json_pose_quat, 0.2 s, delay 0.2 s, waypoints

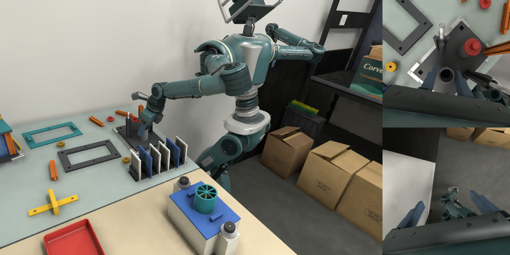R 101 -469 217, 0 0 -100, -98 -18 0, 110. L 169 484 61, 34 10 -93, 27 -96 0, 41. Base. Camera -510 1113 613, 50 -71 -49, -78 -62 11
{"right": {"position": [0.101, -0.469, 0.217], "rotation": [0.000, 0.767, -0.642, 0.002], "gripper": 0.110}, "left": {"position": [0.169, 0.484, 0.061], "rotation": [0.025, -0.975, -0.133, -0.179], "gripper": 0.041}, "base": [0.000, 0.000, 0.000]}

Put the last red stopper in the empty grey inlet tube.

{"right": {"position": [0.102, -0.469, 0.216]}, "left": {"position": [0.169, 0.484, 0.068], "rotation": [0.025, -0.976, -0.135, -0.170], "gripper": 0.046}}
